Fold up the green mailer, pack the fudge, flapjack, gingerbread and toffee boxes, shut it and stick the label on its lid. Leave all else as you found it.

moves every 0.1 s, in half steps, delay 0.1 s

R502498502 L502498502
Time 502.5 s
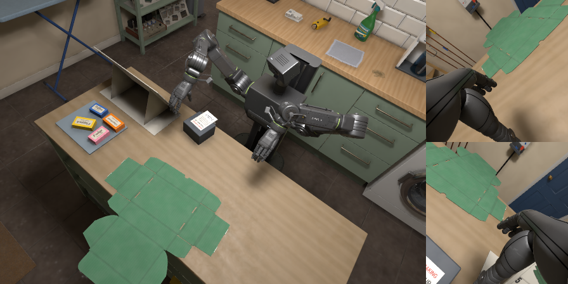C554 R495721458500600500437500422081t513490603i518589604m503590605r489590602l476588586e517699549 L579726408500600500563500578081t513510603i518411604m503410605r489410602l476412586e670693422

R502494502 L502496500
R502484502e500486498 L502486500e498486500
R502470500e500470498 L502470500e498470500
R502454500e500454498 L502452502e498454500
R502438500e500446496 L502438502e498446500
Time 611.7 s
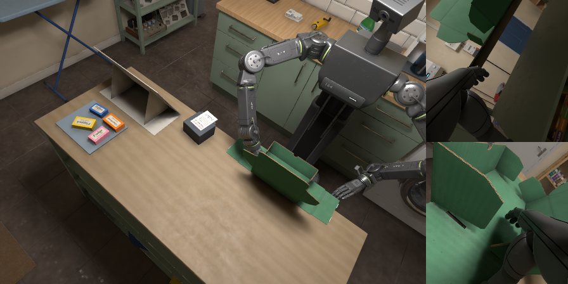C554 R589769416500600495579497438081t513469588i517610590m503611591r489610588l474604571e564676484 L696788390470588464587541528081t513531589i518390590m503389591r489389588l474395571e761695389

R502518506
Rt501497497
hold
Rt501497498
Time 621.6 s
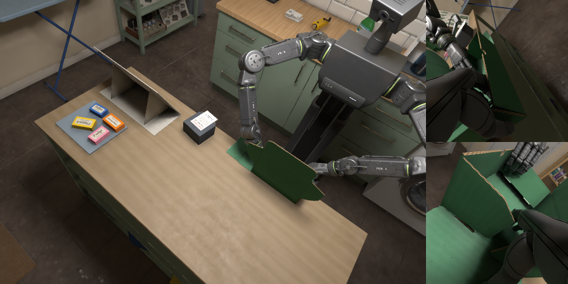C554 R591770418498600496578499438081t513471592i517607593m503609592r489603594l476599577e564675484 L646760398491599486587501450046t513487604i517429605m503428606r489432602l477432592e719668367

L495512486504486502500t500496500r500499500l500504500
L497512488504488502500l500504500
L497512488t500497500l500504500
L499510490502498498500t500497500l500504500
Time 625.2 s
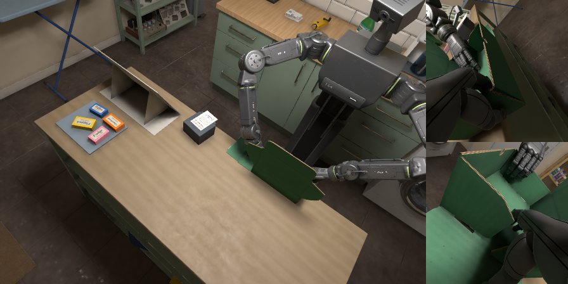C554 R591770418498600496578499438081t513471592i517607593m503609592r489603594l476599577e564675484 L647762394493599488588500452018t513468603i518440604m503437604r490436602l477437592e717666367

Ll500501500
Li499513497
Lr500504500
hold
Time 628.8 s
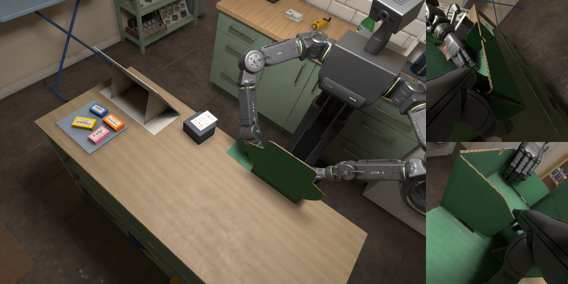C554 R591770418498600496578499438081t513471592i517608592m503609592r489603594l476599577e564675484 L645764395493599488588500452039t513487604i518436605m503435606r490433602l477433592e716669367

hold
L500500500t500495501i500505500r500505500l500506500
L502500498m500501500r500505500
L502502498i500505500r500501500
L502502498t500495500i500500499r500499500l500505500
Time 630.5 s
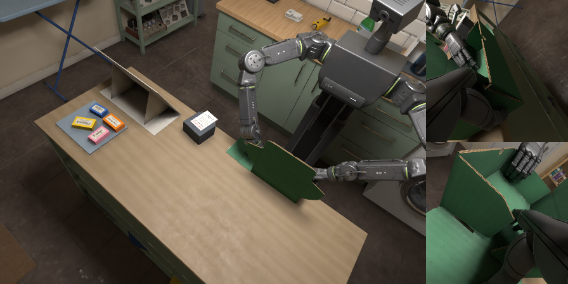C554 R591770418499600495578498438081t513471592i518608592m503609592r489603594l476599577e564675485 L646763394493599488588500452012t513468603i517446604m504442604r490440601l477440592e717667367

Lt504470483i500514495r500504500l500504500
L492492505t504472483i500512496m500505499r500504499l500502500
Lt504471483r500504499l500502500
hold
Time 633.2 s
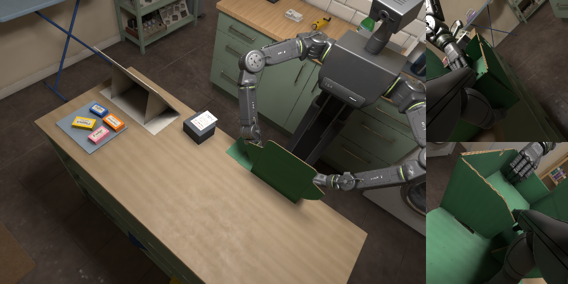C554 R590770418498600496578499438081t512471591i517608592m503609592r489603594l476599577e564675484 L646766394489599507579513440007t512468603i517451603m504446604r489449602l476446592e711667367

hold
hold
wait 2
L496496502t502490497i500502500
L496492502t501500500i500500501l499500500
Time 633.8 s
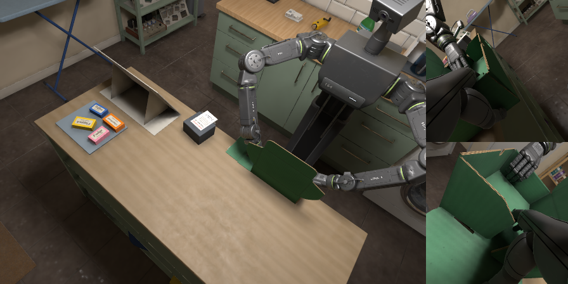C554 R590770418498600496578499438081t512471591i517608592m503609592r489603594l476599577e564675484 L646766394490599508579513440008t512468603i517451603m504446604r489449602l477446592e711666367

L496490502t500501500i500499500m500499500r500499500l500499500
L498486502t500501499i500498499m500498500r500498500l500498500
L498468500498496498500t500500499i500497499m500497500r500497500l500497500
L496448500496496496500t500501499i500496500m500496500r500496500l500496500e512454499
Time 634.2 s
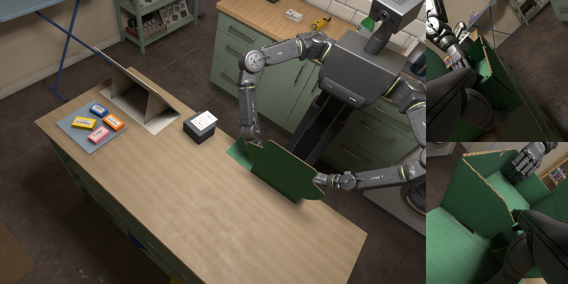C554 R590770418498600496578499438081t512471591i517608592m503609592r489603594l476599577e564675484 L646763394489599508580514441013t512472604i517449603m504444604r489447602l476444592e711665367

Re502520502 L494432500497494494500t500512501i500489502m500491501r500490500l500490500e516446499
L492426499497494494500t501521500i500483502m500485501r500489501l500487500e516444503
L488426499495492494500t501524500i500479501m500482501r500484501l500486500e512442505
L476430498495492494500t501515500i500486500r500487500l501490499e495440508
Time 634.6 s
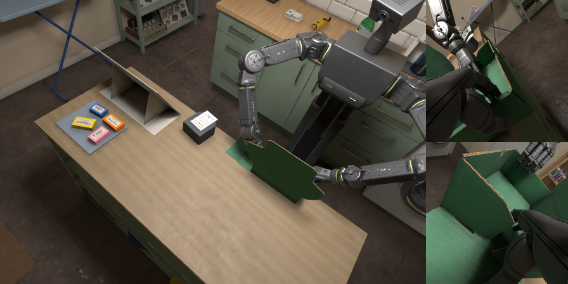C554 R590770418498600496578499438081t512471591i517608592m503609592r489603594l476599577e564675484 L645752394492600505582509443046t512489604i518432605m504430605r489435602l476430592e714655368

L444448499493488493500i500494500m500494500r500490500e455450510
L407470502493486493500i500499500m499500500
L379486502491482493500m500501500r500498500
L371498504488482495500
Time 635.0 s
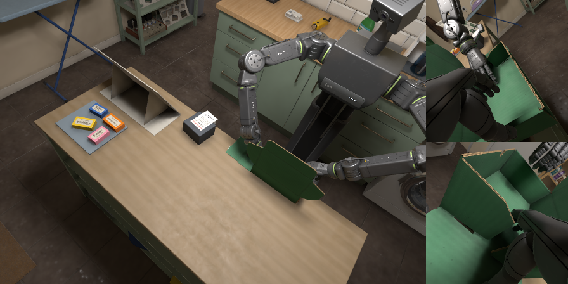C554 R590770418498600496578499438081t512471591i517608592m503609592r489603594l476599577e564675484 L633746394496600501586504449059t513496604i518426605m503425605r489425602l477425591e703648370

L395520504490486495500
L426546502492490497500
L460574503496494500500
L482588501
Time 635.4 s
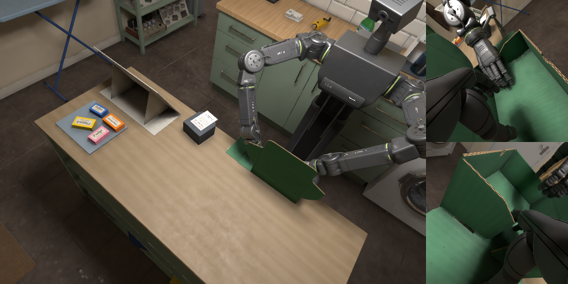C554 R590770418498600496578499438081t512471591i517608592m503609592r489603594l476599577e564675484 L619751394498600496589500455059t513496604i518426605m504425605r489425602l477425591e686651374

L496584500
L500568500
L500550500
L500540500
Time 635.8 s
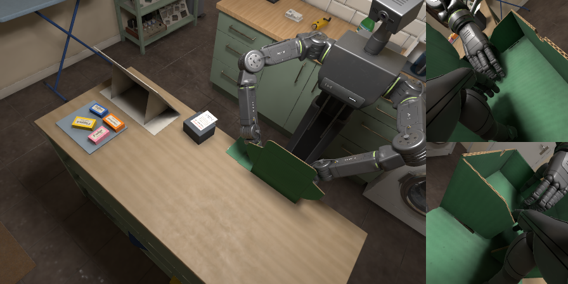C554 R590770418498600496578499438081t512471591i517608592m503609592r489603594l476599577e564675484 L619763394498600496589500455059t513496604i518426605m504425605r489425602l477425591e685661374

L500534500
L500530500
L500522500
hold
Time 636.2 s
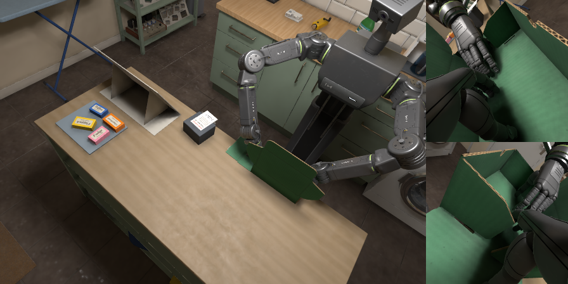C554 R590770418498600496578499438081t512471591i517608592m503609592r489603594l476599577e564675484 L619766394497600496589501455059t513496604i517426605m504425605r489425602l477425591e685665374

Li500499500
Li500498501
Lm499500501
Lt500499501i501498501
R500516502t501500500m501499501r501500500
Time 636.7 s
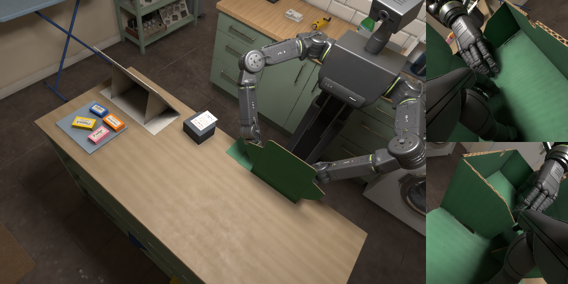C554 R590770418498600496578499438081t512471591i517608592m502609592r489603594l476599577e564675484 L619766395497600496589501455059t512497604i517426605m503425605r489425602l477425591e685666374

R500512502t501499499i500501499m501500500r500504498l499503497 Li501497500
R500506502t502498498i500502498m501501499r500505496l499504496
R500498504500500494500t502498498i501502498r500505496l498506493
R500482504497502492500t502498498i501502498m501501499r500505495l499504495 Li501496500m500500499
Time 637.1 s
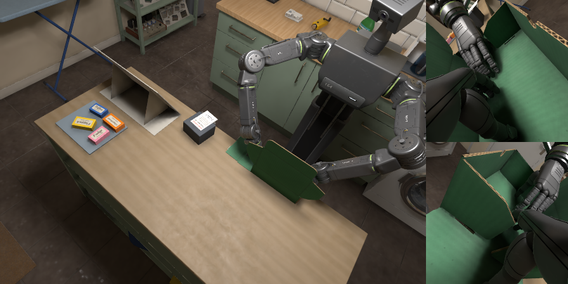C554 R591770418499600496578499438081t512470590i517609591m503610592r489607591l475602574e564675484 L619766394497600496589501455058t513496605i517427606m503425606r489425602l477425591e685665374

R500462506493502487500l499503496
R501440508491504489500
R505418510488508497500t499500500
R507404511486514503500 Li500495500m500500501
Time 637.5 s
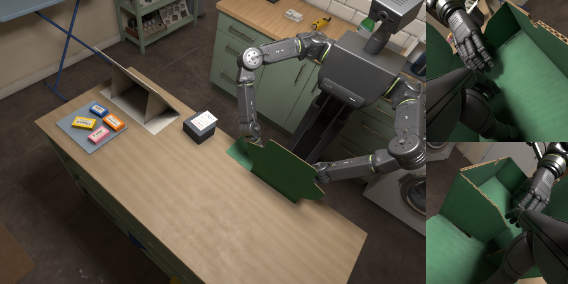C554 R591764419503600492577492437081t513468588i518610590m504610591r489611587l475604571e561671490 L618766394497600496589501455058t513497605i518427606m503425605r489425602l477425591e685665374

R507398511485516507500
R503406514482520505500 Li500494500
R501422518478526502500 Lt499499500
R496436522472532500500
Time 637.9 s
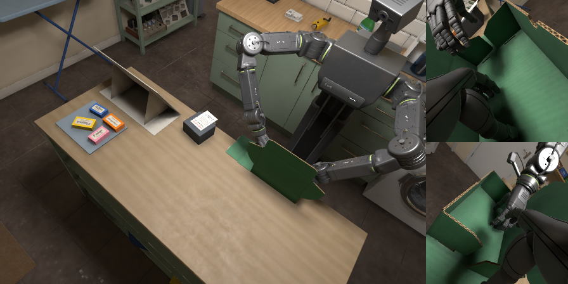C554 R591748421499598483571489431081t513469589i518610590m504610591r489611587l474604571e559658498 L618766394497600496589501455058t513496605i518427606m503425606r489425602l477425591e685665374

R494444524470536498500 Li500496500l499498500
R494448524468540495500 Lt500495500i500501500m500502500
R494450524467542491500 Lt500490500i500504500m500503500
R481462539470546496500 Lt500488500i500505500m500504500
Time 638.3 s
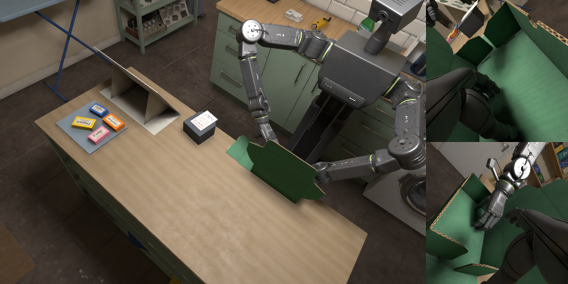C554 R590739424494594467556476421081t513469589i518610590m504610591r489611587l474605571e559656511 L618766394497600496589501455058t513497605i518427606m503425606r489425602l477423591e685665374

R457484565478546504500e509528615 Lt500489500i500504500m500503500
R435504589485546515500e519538636 Lt500492500i500502500m500502500
R421516604490546521500e532550651 Lt500494500i500501500m500501500
R431530609494546524500e547560642 Lt500495500
